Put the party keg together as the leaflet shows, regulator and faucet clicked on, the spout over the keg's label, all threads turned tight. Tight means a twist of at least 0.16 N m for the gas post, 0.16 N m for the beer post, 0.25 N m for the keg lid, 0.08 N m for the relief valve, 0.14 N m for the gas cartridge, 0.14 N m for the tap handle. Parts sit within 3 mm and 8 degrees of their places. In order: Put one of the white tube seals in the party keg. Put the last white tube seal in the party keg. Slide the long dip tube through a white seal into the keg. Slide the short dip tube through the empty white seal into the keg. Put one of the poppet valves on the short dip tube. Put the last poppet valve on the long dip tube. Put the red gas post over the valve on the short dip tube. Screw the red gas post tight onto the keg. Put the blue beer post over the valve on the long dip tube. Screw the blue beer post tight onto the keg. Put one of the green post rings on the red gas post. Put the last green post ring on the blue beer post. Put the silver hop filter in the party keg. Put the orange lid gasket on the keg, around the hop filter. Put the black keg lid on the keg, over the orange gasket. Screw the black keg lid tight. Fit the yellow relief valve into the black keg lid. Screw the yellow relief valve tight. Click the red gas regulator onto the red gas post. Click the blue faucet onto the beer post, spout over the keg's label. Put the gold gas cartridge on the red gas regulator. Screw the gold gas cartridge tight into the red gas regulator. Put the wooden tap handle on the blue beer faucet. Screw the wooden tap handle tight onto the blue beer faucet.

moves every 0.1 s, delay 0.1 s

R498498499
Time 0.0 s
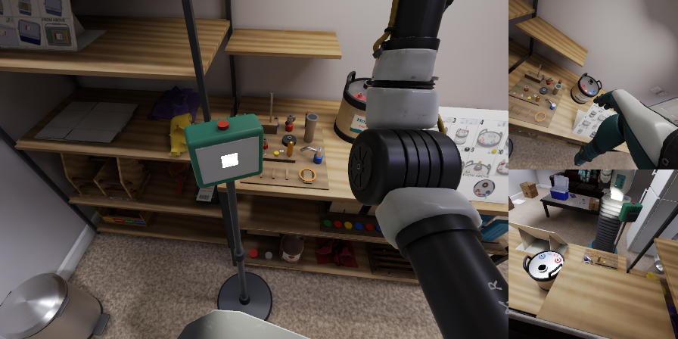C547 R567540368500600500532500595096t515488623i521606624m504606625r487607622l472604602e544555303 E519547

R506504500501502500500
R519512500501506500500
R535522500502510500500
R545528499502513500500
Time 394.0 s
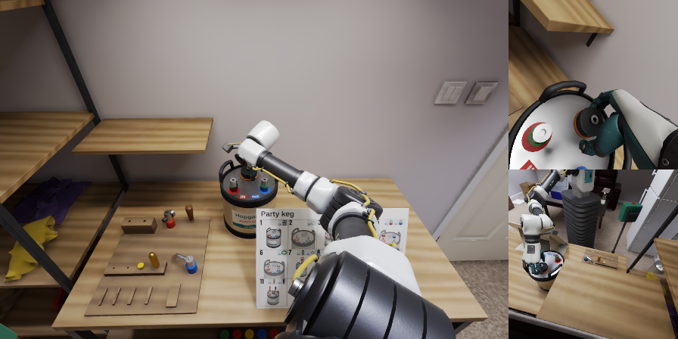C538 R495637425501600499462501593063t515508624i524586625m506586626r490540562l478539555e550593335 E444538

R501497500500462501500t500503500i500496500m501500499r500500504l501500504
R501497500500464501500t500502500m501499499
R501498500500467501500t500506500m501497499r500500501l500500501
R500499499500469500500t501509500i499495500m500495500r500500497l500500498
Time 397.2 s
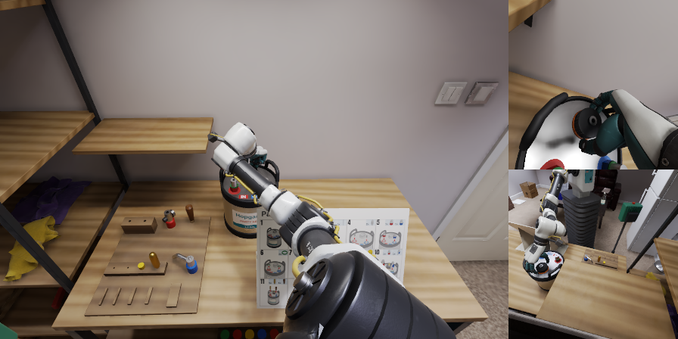C538 R496638425501600499525501597062t516509625i524586626m506585625r490542557l478541552e532604333 E444538

R500497498500446501500r500499504l500500503
R500497499500451501500r500500504l500500503
R500497500500457502500r500500502l500500502
R500497500500461502500i499499500r500500502l501499502
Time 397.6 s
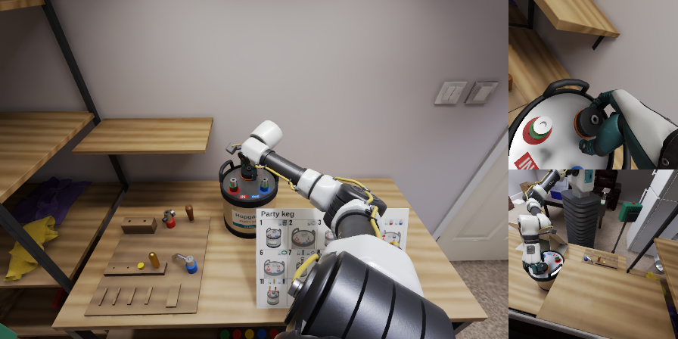C538 R496638425501600499454501589063t515508625i524586626m506586625r490541563l478540557e551592336 E444538

R500497499500463501500t500509500i499491500r500499503l501499502
R500497499501466500500t500511500i500489500
R500498498500468500500t500502500i500500499m500498500
R501499498500469500500t500502500i500499500m500496500r500500498l500501499
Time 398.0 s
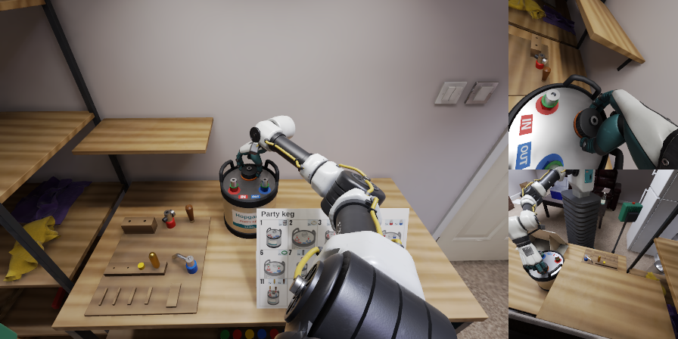C538 R496637425500600500418500557055t515514625i524583626m506585625r490540566l479539559e548588339 E444538

R500498497500474500500t501504499i499497499m500495499r500500497l501500497
R499498497500493500500i500496500l501500497
R500498496500514500500t500508499i500493500m500493499r500500497l501501497
R502497496501527500500t501510499r500500497l501501497
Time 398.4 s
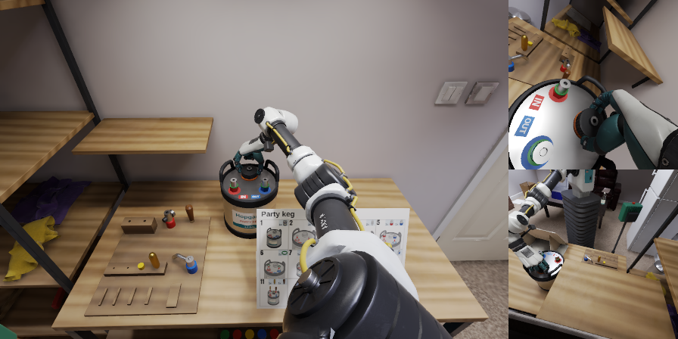C538 R496638425500600499405500530053t515514624i523583625m506582625r490540563l479539557e536587342 E444538

R501497496501530500500
R501498497500532500500m500493499r500500497l500500498
R500498497500535500500t502507499i499493499l500500498
R500498497500538500500r500501497l500500498
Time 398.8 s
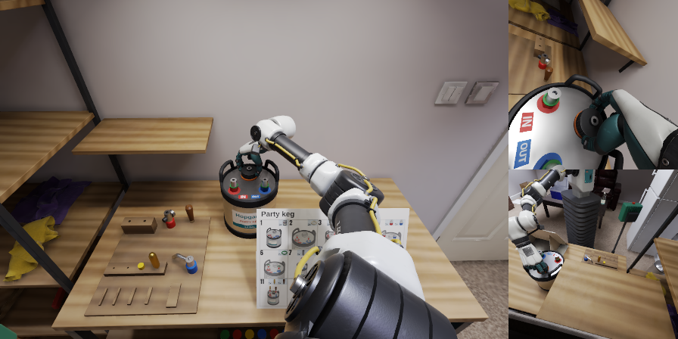C538 R496638425500600500422500562052t514516624i524583626m506583625r490540560l479540554e549588338 E444538

R499498497500541500500t502507499l500501498
R500498497500546500500
R500498497500550500500
R500498498500556499500t502508499r500501499l500501499
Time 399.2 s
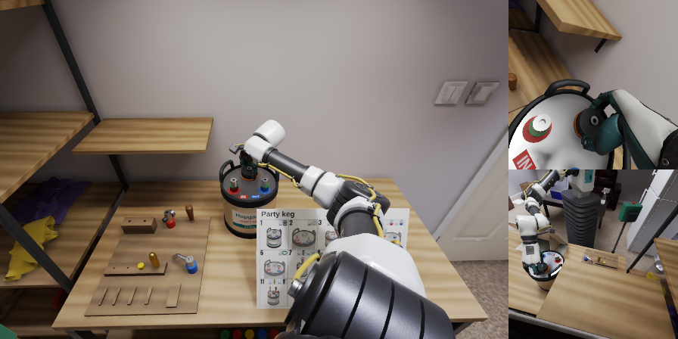C538 R496638425500600499464501593052t514516624i524583625m506582625r490541558l479541552e551593335 E444538

R500498499500561499500
R500498498500564499500
R500498498500563499500r499501499
R499498498500553499500
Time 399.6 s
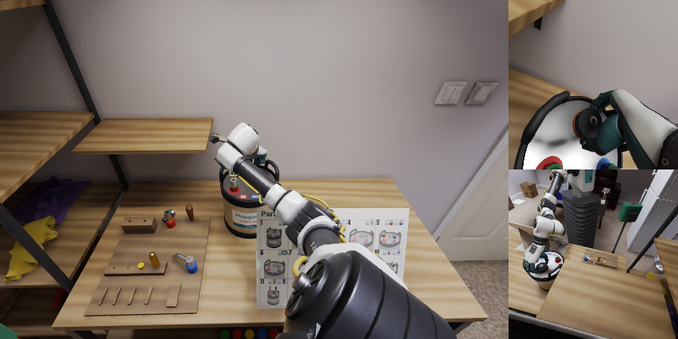C538 R496638425498600499539501592051t517515624i524582625m506580625r490542557l478542551e528605333 E444538

R500497498500543499500t499509499i499495500m500496500r500501499
R501497498500535499500
R501497498500529499500
R500497498500517500500
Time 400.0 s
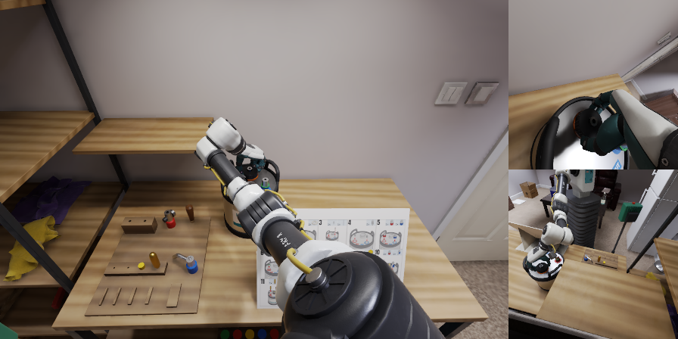C538 R496638425499600500585501553052t516514624i524581625m506580625r490543556l478542551e505598336 E444538

R500497497500507500500
Rt501511499i499496500
hold
R501498498500499500500t501509499m500497499
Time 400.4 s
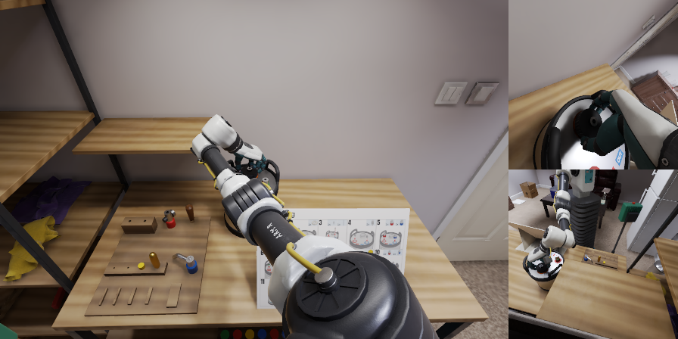C538 R496638425499600500592501539052t515514624i524581625m506580625r490543556l478542551e498593338 E444538

R501498498500490500500t500503500i500498500m500499500
R501498498500478500500t500499500i500501500m500501500
R502498498500469500500t500497500i500503500m500503500
R501498498500464501500t499495500i500505500m500505500
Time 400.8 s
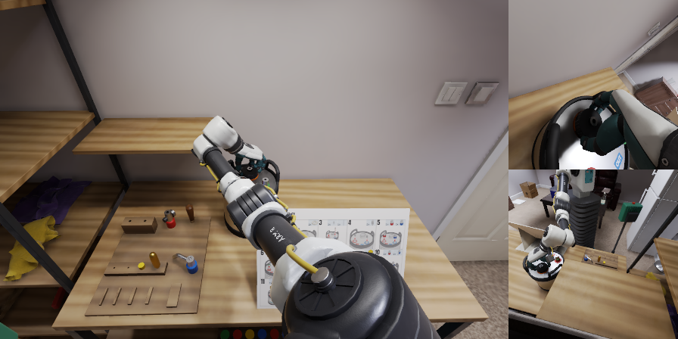C538 R496638425500600500587501550053t516514624i524582625m506581625r490543556l478542551e503597336 E444538

R501498498500454501500i500503500
R501498499500444501500i500501500m500502500r500500501
R501497498501438500500r500497503l500499501
R500497498501438500500r500498506l501498505
